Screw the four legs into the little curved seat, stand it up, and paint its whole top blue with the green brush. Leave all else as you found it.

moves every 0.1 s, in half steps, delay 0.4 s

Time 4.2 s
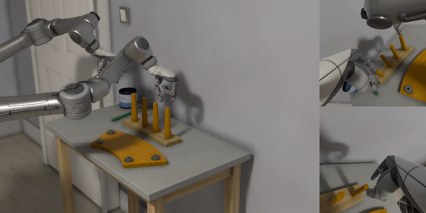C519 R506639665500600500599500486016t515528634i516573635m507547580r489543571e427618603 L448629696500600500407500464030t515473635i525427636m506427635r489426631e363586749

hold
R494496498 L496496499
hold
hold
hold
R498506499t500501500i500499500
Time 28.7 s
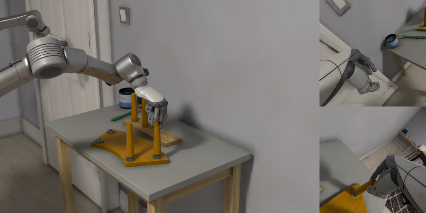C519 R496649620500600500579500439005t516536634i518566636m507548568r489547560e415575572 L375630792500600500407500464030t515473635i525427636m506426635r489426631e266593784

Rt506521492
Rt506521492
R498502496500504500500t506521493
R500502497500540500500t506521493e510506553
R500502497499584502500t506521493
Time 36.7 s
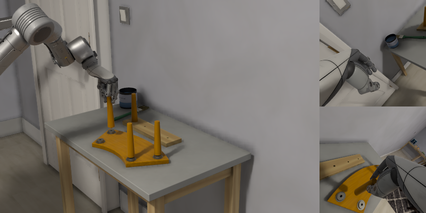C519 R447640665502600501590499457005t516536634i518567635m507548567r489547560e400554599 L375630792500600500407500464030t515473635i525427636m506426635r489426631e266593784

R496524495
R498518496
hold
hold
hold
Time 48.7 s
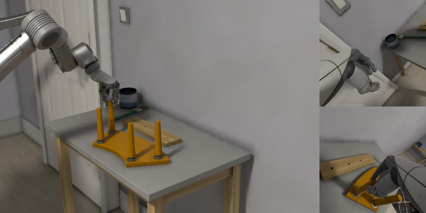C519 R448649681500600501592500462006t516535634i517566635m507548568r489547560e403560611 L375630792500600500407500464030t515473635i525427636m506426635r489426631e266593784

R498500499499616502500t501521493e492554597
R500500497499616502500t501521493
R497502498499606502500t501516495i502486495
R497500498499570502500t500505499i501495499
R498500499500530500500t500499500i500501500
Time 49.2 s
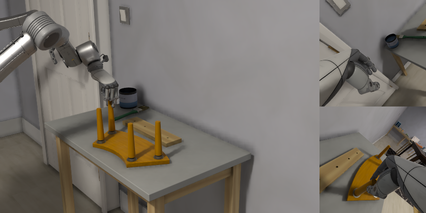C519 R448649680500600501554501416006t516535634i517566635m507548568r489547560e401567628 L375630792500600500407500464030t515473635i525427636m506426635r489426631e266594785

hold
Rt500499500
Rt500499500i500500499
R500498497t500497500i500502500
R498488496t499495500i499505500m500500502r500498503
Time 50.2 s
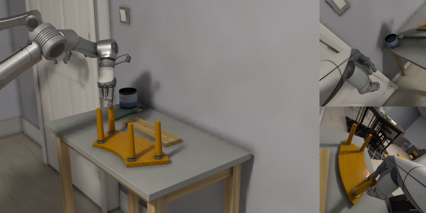C519 R448648681500600501495501400014t515530634i516572635m507548569r489546562e401575636 L375630792500600500407500464030t515473635i525427636m506426635r489426631e266593784

R504472485500474500500m500501502 L507498480500494500500
R506484482500468500500m500501502 L516498459500486500500
R506494479500464500500 L529498432500474500500
R506496479500462500500 L538502413500466500500e566494512
R506496482501460498500 L544502403501462498500
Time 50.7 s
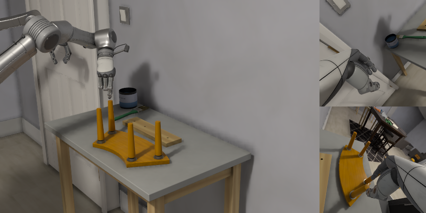C519 R449637680500600501503501400016t515528634i517574635m507546579r489544571e396568637 L375630792500600500407500464030t515473635i525427636m506426635r489426631e266593784

R506496482501460498500 L545500398500462500500
R505496481501460498500 L546500397500460500500
R505496481500460500500e512486454 L547502395500460500500
R506496479500462500500 L547502395502460501500
R506496479500462500500 L547502395502460501500
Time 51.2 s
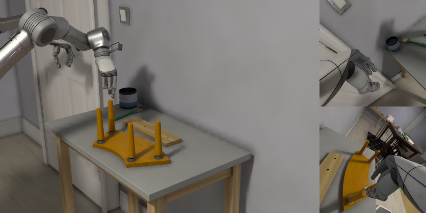C519 R450636676500600500535500406017t515528634i517574635m507547580r489544571e396561628 L384631773501600500419500441030t515473635i525427636m506426635r489426631e279592787

R507496480500462500500 L546502397500460500500e640470451
R506496482501460498500 L546502397500460500500e626446433
R505496481503460500500 L543502400500462500500e614432416
R504494478502462501500 L541500403500464500500e599432409
R506496479500462500500 L532500424500470500500e575448421
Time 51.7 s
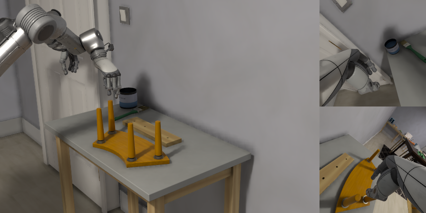C519 R453635671499600499568500427017t515528634i517574635m507547580r489544571e398555613 L397632744501600500448500415030t515473635i525427636m506426635r489426631e320587781

R506496482500462500500 L523500447500478500500e550464440
R505496484501460498500 L511500473e525482467
R503496482501460498500
R505496481500462500500
R506496482500462500500
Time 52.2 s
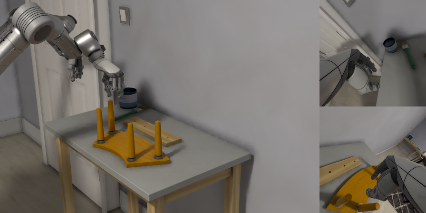C519 R454635667500600500587500451017t515528634i517574635m507547580r489544571e399553602 L406633725500600501473501404030t515473635i525427636m506426635r489426631e339574764

R506496482502462501500e508508446
R505496481502460501500
R505496481500460500500
R506496482501462498500
R506496482503462500500
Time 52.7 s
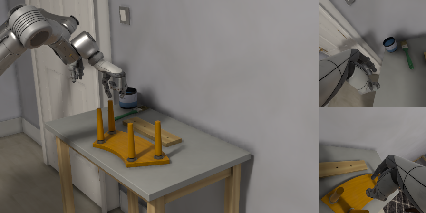C519 R456634662500600499599500484017t515528634i517574635m507547580r489544571e401554587 L407633723500600500476500403030t515473635i525427636m506426635r489426631e342571760

R506496482502462501500
R506496482500462500500e503516457
R505496484500464500500
R502496487500472500500
R502498491500480500500
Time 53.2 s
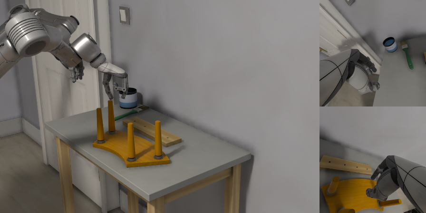C519 R458634658500600500598500519017t515528634i517574635m507547580r489544571e402557573 L407633722500600500475500403030t515473635i525427636m506426635r489426631e342571760

R501498496
hold
hold
hold
hold
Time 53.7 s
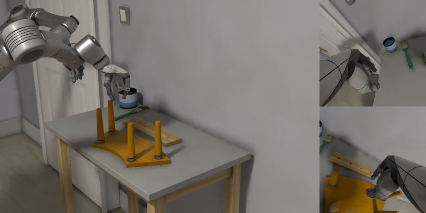C519 R459633655500600499590500543017t515528634i517574635m507547580r489544571e403560563 L407633722500600500475500403030t515473635i525427636m506426635r489426631e342571760

hold
R496498502 L497498500
hold
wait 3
B500495502
B501485506
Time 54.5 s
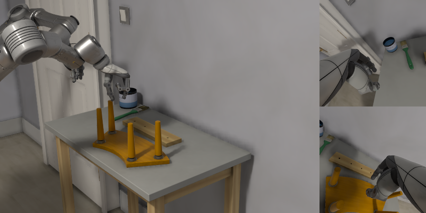C519 R459633655500600499590500543017t515528634i517574635m507547580r489544571e403561563 L407633723500600500475500403030t515473635i525427636m506426635r489426631e342571760

B502474511
B503463515
L502498494 B503454519
B504445523
B505439525
B506434527
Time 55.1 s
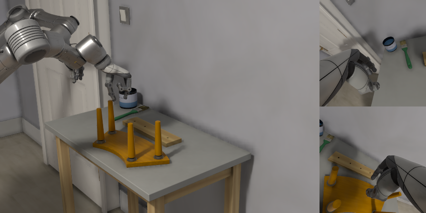C519 R461633653500600499589500545017t515528634i517574635m507547580r489544571e406561560 L408633719500600500477500403030t515473635i525427636m506426635r489426631e342571756

B506431529
B506429530
B506429529
B506431528
B505434527
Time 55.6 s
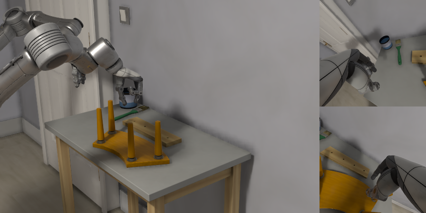C519 R473633640500600499585500553017t515528634i517574635m507547580r489544571e424561544 L414633702500600500486500401030t515473635i525427636m506426635r489426631e345571734

B504440525
B504447522
B504455518
R496498502500498500500 B503465514
R496498502 B501476510
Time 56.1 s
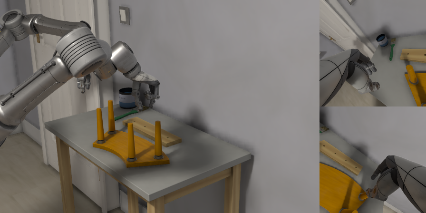C519 R489633626500600499579500562017t515528634i517574635m507547580r489544571e453561524 L424633681500600500497500400030t515473635i525427636m506426635r489426631e352571703

B500487506
hold
hold
hold
hold
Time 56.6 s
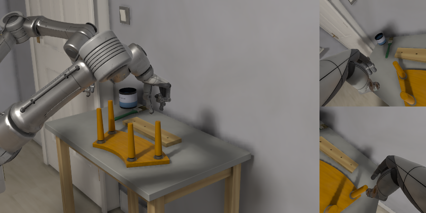C519 R496633620500600500575501566017t515528634i517574635m507547580r489544571e465561517 L429633672500600501501501400030t515473635i525427636m506426635r489426631e355571692

hold
hold
hold
hold
R501512498500498500500 L509502484500494500500e522492484
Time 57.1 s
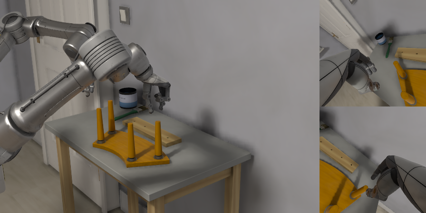C519 R496633621500600499575501566017t515528634i517574635m507547580r489544571e465561517 L428633673500600500502500400030t515473635i525427636m506426635r489426631e356571691

R504524495501490498500 L521508466500486500500e545478464
R505522494500458500500 L538514443500478500500e568464436
R503508492500424500500 L546516432500472500500e579460419
R501498496502406501500e530550470 L540512437500474500500e572476429
R500496500503406500500e550584477 L527508455500478500500e554488445
R500498503502404501500 L514506478498462499500e543488450
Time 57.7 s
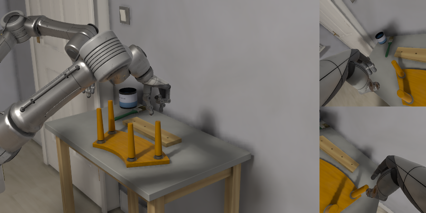C519 R496636621500600499573500568017t515528634i517574635m507547580r489544571e467562516 L430634670500600500506500400030t515473635i525427636m506426635r489426631e359569688

R500498500500404500500 L506502492498436499500e541486446
R496496502502430501500 L500498500500420500500e541492449
R494496501502466501500 L499498502500416500500e539502459
R494496501 L498498503500442500500
L496498502500474500500
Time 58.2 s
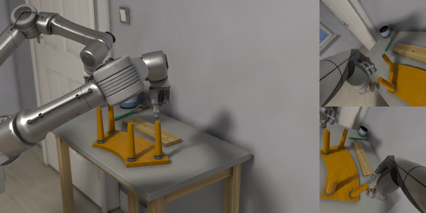C519 R497637620501600499508501600017t515528634i517574635m507547580r489544571e475577510 L439637657500600500531500405030t515473635i525427636m506426635r489426631e375562671

hold
hold
hold
hold
Rt500499500i500501500
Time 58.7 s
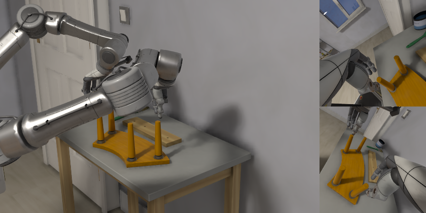C519 R497637620501600500476500597017t515528634i517574635m507547580r489544571e478583513 L440637657500600500576500435030t515473635i525427636m506426635r489426631e382561663

Rt499493501i500509502m500501506r500499503
Rt497481502i501520502m499510532r500497520
Rt495470500i504529500m498539550r498520549
Rt495471497i506524498m499562542r498557554
Ri504515498m501553519r498569533
Ri504508498m501526502r502540510
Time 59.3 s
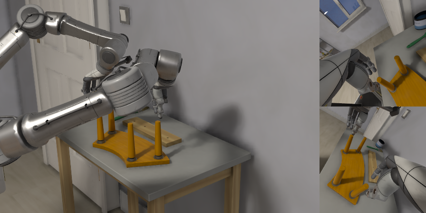C519 R497637620500600500476500597025t514523635i517581637m507547585r489542574e478583513 L440637657500600500576500435030t515473635i525427636m506426635r489426631e382561663

Rm501508500r502517499
Rt500499500i502501500r501507499
Rt501506501i501501500m500495501r500501498
R497500500t502510501i501497499m500491500r500495499
Rt502512501i500493500m500489500r500491500
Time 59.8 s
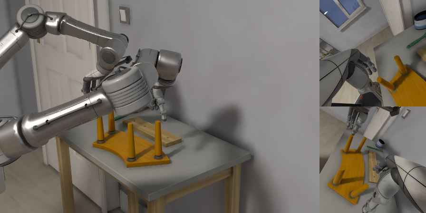C519 R497637620500600500476500597104t509491633i524610635m506611635r488607633e478583513 L440637657500600500576500435030t515473635i525427636m506426635r489426631e382561663

R497502500t502511500i500491499m500490499r500490500
R497504500t502510500i500491500m500490500r500490500
R497506500t502510500i500490500m500489500r500490500
R497506500t502510500i500490500m500489500r500490500
R497506500t502511500i500490500m500489500r500489500
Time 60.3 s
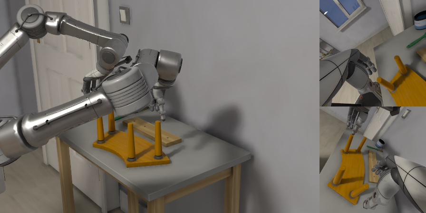C519 R497637620500600500476500597085t511502634i525604636m506602635r489603631e478583513 L440637657500600500576500435030t515473635i525427636m506426635r489426631e382561663

R497508500t502510500i500490500m500490500r500489500
R497510500t501509500i500490500m500490500r500489500
R497510500t501508500i500489500m500495500r500490500
R496510499t500502500i500495500m500495500r500495500
R496510499t500502500i500495500m500496500r500497500
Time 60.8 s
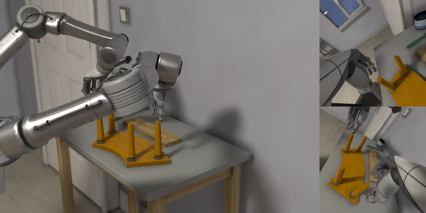C519 R497639620500600500476500597051t513519634i525587636m506584635r489586631e478583513 L440637657500600500576500435030t515473635i525427636m506426635r489426631e382561663

R497512500i500498500m500499500
R497512500499500502500t500508499i500494499m500499500
R497512500t500501500i500499500
R497510500t500502500i500498500m500498500
R497510500t500498500i500501500m500499500
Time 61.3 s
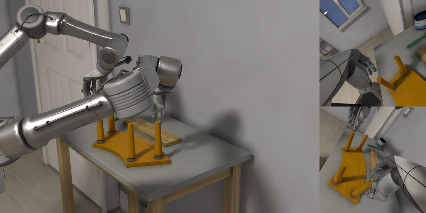C519 R497642620500600500476500597032t515526634i525575636m506574635r489575631e479585513 L440637657500600500576500435030t515473635i525427636m506426635r489426631e382561663

R496510499t500499500
R496510499i500501500
R497508500 L497502500t500499500m500501500
R497506500 L497514500
R497506500 L497530500
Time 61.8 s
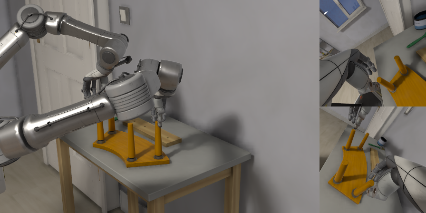C519 R497646620500600500476500597027t515529634i525572635m506573635r489574631e480586513 L440637657500600500576500435030t515473635i525427636m506426635r489426631e382561663

R497506500 L497544500
R497504500t500501500i500498500m501497500r500497500 L497548500498500499500t501496500i500503500m500503500r500503500
R497502500t501503500i500496500m501495500r500495500 L497542500t501494500i500505500m500505500r500505500
R497500500i500496500m500495500r500495500 L496528499t501494500i500506500m500505500r500505500
Rt500503500i500495500m500495500r500495500 L496514499t501495500i500506500m500505500r500505500
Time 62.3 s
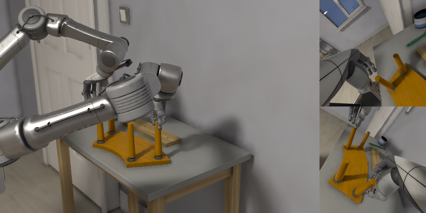C519 R497648620500600500476500597028t515529634i525573635m506573635r489574631e480587513 L440641657500600500576500435029t515472635i525427636m506427635r489426631e383563664

Rt500503501i500495500m500495500r500495500 Lt501495500i500506500m500505500r500505500
Ri500495500m500495500r500495500 Lt500499500i500501500m500505500r500505500
Rt501504501i500501500m500500499r500495500 Lt500497499i500503499m500501500r500505500
Rt501506500i500501500m500501499 Lt501488496i499508497m500502498r500505500
Rt500504499i500497499m500497499r500497500 Lt502482494i498511497m500503498
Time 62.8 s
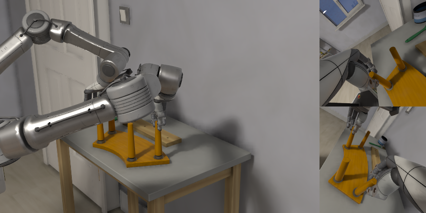C519 R497649620500600500476500597019t516532634i525568635m507567636r489567631e480588513 L440649657500600500576500435016t516465635i525433636m506434635r489433631e385567665

Rt501510497i499491498m500493499r500497500 Lt502483495m500504498
Rt501517494i498486496m499491497 Lt501485495
Rt502519493m499491497 Lt501485495i499511496
Rt501514495i498491497m500494497 Lt501485495
Rt501514495 Lt501485495
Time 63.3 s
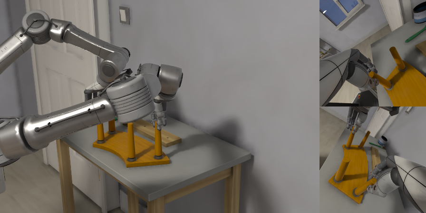C519 R497649620500600500476500597013t516536635i525565636m507565636r489560632e480588513 L440649657500600500576500435013t516463634i525434636m506435635r489440631e385567665

Rt501514496 Lt501485495
Rt501514496 Lt501485495
Rt501514495 Lt501485495
Rt501514495i499491497 Lt501485495
R497498500500504500500t501514495 L497498500500502500500t501485495
R497498500498528499500t500514496 L496498502500528500500t501485495e492490497
R498498499498562499500t500514496 L494498501501562498500t501485495
R497498498500582497500t501516495i498491497 L494498501501582498500t501483495
R496498499501588498500t501517494i498489496m499493498 L494498501500588500500t502481493i497512496m500504498
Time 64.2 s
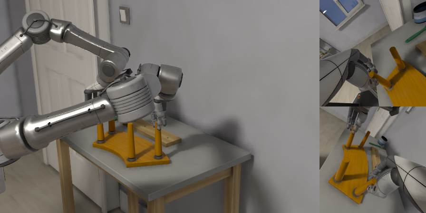C519 R497649620499600500476500597013t516536634i525565636m507565635r489559631e480588513 L440649657500600500576500435013t516463634i526434636m506435635r489440631e385567665

R494498501501588498500t501519493i498488495m499492497 L494498501500588500500t502479492m500505498
R494498501500594500500t501520493i498487495 L494498501500594500500t502478492i498513495e445480533
R496498502500602500500t501520493 L493498502501602498500t502479492i498514495
R496498502501608498500t501520493e492476574 L493498502500608497500t502479492
R496498502500610497500t501520493 L495498504498610499500t502479492
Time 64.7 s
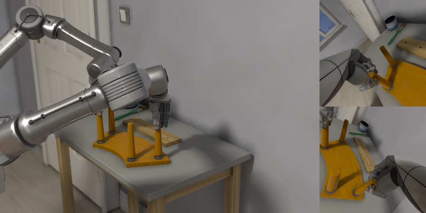C519 R497649620499600499527501596012t516536634i525565636m507565635r489559631e475578511 L439649657500600500535500406012t516463634i526434636m506436635r489440631e379562667

R498498503498612499500t501520493i498488496e479470610 L495498504500610500500t502479493e410524575
R498498503497612500500t501520493 L496500502500610500500t502479493
R496498502497608500500t501521492 L496498502498608499500t502479493
R496498502498602499500t501520493e471494611 L498500503498604499500t502481493e424564570
R496498502498576499500t500509497i499494498m500497499 L498500503500576497500t501491497i499507498m500503499
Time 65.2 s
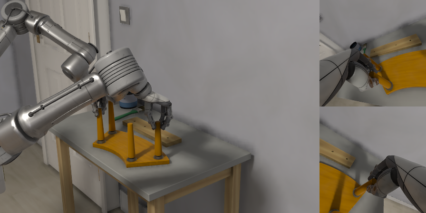C519 R497649620499600501595500530012t516536634i525565635m506564635r489559631e472570528 L439649657500600500440500420012t516463634i525434636m506436635r489440631e357561683

Rt500499500i500500499m500499500 L498498503500536497500t500501500i500501500m500501500
R497498498497510500500i500501500m500501500r500501500 L498498499i500499500m500499500r500499500
L499498494
R497498498500474500500t500500499i500501500m500501500r500502500 L499500494499474502500t500500499i500499500m500499500r500498500
R497498498500434500500t500499500i500501500m500502500r500502500 L499500494499434502500t500501500i500499500m500498500r500498500
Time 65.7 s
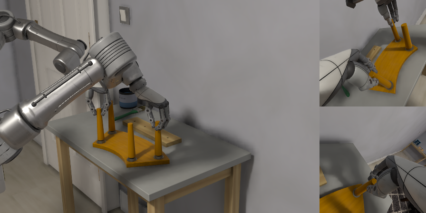C519 R497649621501600501588500452013t516536634i525565635m506565636r489559631e466568548 L439649658500600501401500488013t516463634i526433636m506435635r489440631e342572696

R498498493502406501500t499495500i500505500m500506500r500506500e528508411 L500498493500406500500t499506500i499495500m500494500r500494500e571440436
R499500492502394501500t499494500i499507500m500508499r500510500 L502496491501394498500t499507500i499494499m500492499r500489500
R499500494502390501500t499496500m500505499r500511500e528524393 L502496497503390500500i499496499m500494500r500490500
R500500497500390500500i500501500m500501500 L503498500502388501500i500500499m500499500
R500498497500390500500 L501498498502388501500i500501500e595488424
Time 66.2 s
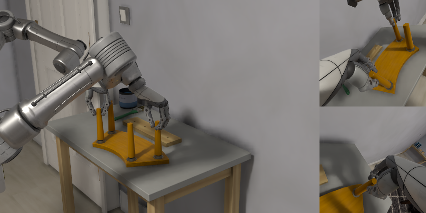C519 R496649621501600499595499469017t516534634i525568635m506567636r489561631e468568544 L438650658500600499405499470017t516465634i526431636m506433635r489438631e345568693

R500498497502390501500 L501498498502388501500m500502500
R500496497502396501500e505520446 L500496497502396501500
R501496498502408501500 L500498500502406501500i500501500
R502496501502416501500t500502500i500499500m500499500r500499500 L499500502502414501500r500501500
R502498501502416501500t501505500i500495500m500495500r500495500e532566497 L498500503502416501500t501496500i500504500m500504500r500505500
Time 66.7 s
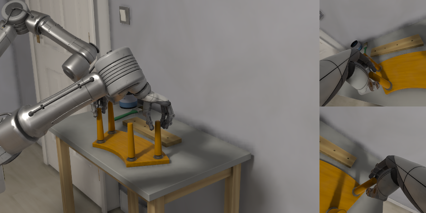C519 R496650620501600499574500567028t515528634i525573635m506573635r489573631e474575515 L439649657501600499479499402029t515471634i525427635m506427635r489427631e370559672

R500498500502412501500t501505500e545598504 L499500502500414500500i500504500m500505500
R498498499500426503500t501504500i500495500m500495500r500495500 L500500500500426500500t501496500i500504500m500505500r500505500
R496498499500458503500t501504500i500499500m500495500r500495500 L500498500499460502500t500497500i500504500m500505500r500505500
R493496500m501500500r500495500 Lt500497500i500499500m500500499r500505500
Rt501504500r500495500 Lt500497501i500499500m500499500r500505500
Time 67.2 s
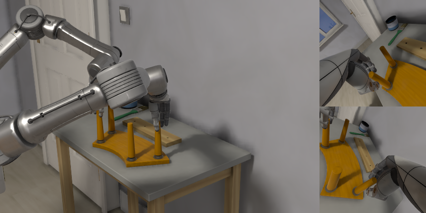C519 R497649620502600499511501599024t515530634i525571635m506571636r489572631e477580510 L439649657501600500550500414026t515470634i525428635m506428635r489429631e381563666

Rt501504500 L497498498t500497500m500499500
Rt501504500m500500499 Lt501496500
Rt500505498i499494498m499495498 Lt500496499i500502500m500501500r500499500
R498500503t501511496i498490497m499493498 Lt501489496i499507498m500504498
Rt501513495i498490497 Lt502482493i498511496m500506497
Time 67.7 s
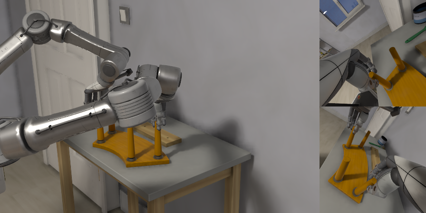C519 R497649619501600500477500597016t516536634i525569636m507568636r489563632e481590512 L440649657500600500576500435018t516465634i525431635m506432635r489437631e385567665

R499498502t501513496 Lt502480493i498512496m500506498r500499500
Rt501516494i499491497 Lt502481493
Rt501515495i499491498 Lt501481493
R497498500500504500500t501518494i499490497m500494498 L496498502501502498500t501481493
R497498500500532500500t501515495i499491497m500495498 L494498501501532498500t501481493e492488497
